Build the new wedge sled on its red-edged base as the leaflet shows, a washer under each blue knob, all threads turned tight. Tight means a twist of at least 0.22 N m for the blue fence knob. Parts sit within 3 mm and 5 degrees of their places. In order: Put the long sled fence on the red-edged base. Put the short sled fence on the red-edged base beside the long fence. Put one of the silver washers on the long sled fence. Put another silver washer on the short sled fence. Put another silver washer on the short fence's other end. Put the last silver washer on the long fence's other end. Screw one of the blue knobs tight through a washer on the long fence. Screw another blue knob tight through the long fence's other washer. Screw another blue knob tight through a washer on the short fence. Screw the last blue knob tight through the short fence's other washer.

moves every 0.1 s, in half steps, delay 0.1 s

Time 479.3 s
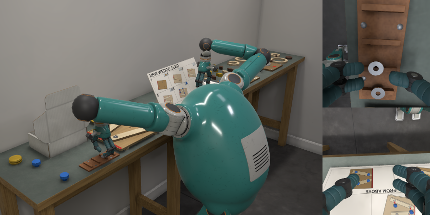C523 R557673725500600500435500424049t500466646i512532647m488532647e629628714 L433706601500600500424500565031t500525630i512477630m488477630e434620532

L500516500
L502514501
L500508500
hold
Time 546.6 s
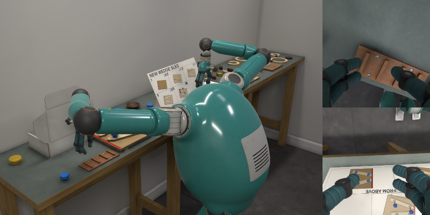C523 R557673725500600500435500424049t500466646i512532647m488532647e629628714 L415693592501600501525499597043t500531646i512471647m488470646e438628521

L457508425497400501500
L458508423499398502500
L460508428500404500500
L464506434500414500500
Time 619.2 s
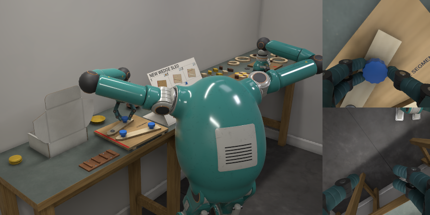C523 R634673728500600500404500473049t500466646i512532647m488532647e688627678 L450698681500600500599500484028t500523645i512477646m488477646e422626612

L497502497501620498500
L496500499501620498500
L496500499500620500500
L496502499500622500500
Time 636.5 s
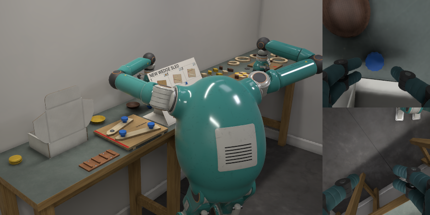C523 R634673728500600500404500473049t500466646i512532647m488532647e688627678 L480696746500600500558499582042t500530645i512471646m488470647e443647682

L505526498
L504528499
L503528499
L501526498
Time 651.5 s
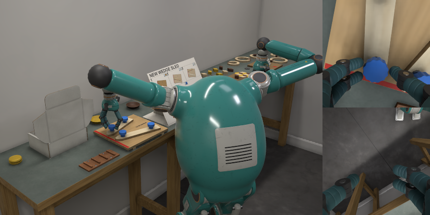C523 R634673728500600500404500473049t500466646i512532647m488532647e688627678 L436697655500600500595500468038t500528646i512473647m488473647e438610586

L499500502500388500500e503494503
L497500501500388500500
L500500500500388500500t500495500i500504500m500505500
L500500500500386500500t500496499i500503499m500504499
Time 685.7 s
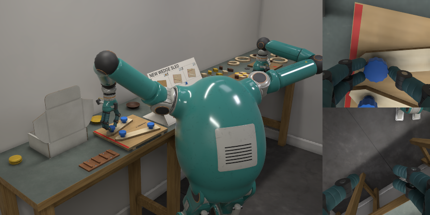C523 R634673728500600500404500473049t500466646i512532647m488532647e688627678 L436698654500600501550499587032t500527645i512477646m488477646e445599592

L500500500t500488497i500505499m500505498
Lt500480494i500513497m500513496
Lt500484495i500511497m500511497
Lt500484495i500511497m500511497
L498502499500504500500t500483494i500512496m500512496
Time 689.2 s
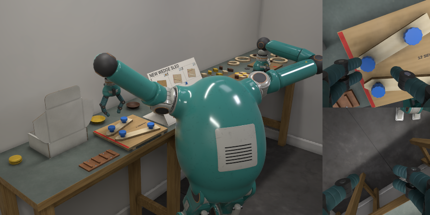C523 R634673728500600500404500473049t500466646i512532647m488532647e688627678 L438679663500600500589500545041t500530645i512471647m488471647e444600590

L516444555
L510464538
L506482519
L502494507
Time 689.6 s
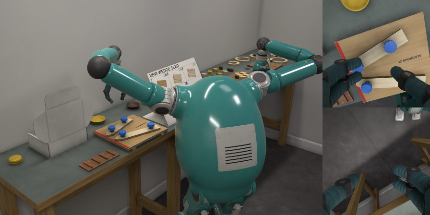C523 R634673728500600500404500473049t500466646i512532647m488532647e688627679 L441668674500600500589500545041t500530645i512471647m488471647e436606599

L499498502
hold
hold
hold
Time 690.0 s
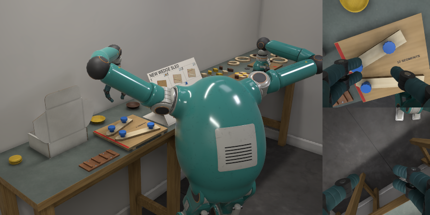C523 R634673728500600500404500473049t500466646i512532647m488532647e688627678 L441667674500600500589500546041t500530645i512471647m488471647e435606600

hold
hold
hold
hold
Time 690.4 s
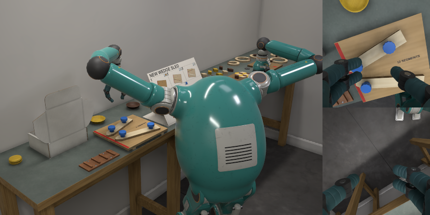C523 R634673728500600500404500473049t500466646i512532647m488532647e688627678 L441668674500600500589500546041t500530645i512471647m488471647e435606600

done
